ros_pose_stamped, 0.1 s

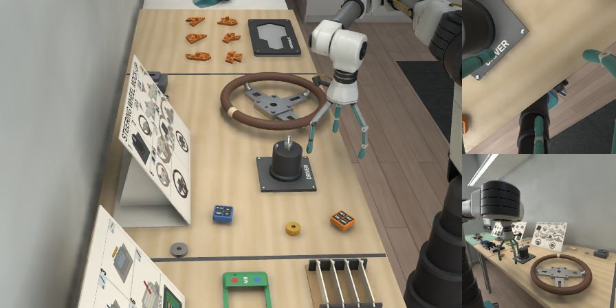R 261 -280 74, 0 0 -100, -96 -29 0, 145, tips 0 -79 200, 68 40 200, -68 39 200. Base. Camera 675 1003 957, -8 -81 -58, -100 8 2
pose: {position: {x: 0.2608, y: -0.2800, z: 0.0736}, orientation: {x: -0.803, y: 0.596, z: 0.003, w: 0.001}}
gripper: {position: 0.1451}
thumb: {thumb_x: 0.0000, thumb_y: -0.0794, thumb_z: 0.1997}
index: {index_x: 0.0683, index_y: 0.0396, index_z: 0.1998}
middle: {middle_x: -0.0680, middle_y: 0.0393, middle_z: 0.1996}
base: {forward: 0.0000, left: 0.0000, turn_left: 0.000}

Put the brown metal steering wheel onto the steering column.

pose: {position: {x: 0.2729, y: -0.3622, z: 0.0809}, orientation: {x: -0.821, y: 0.571, z: -0.001, w: -0.001}}
gripper: {position: 0.1452}
thumb: {thumb_x: 0.0000, thumb_y: -0.0797, thumb_z: 0.1997}
index: {index_x: 0.0686, index_y: 0.0398, index_z: 0.1998}
middle: {middle_x: -0.0684, middle_y: 0.0394, middle_z: 0.1995}
base: {forward: -0.0001, left: 0.0000, turn_left: 0.000}
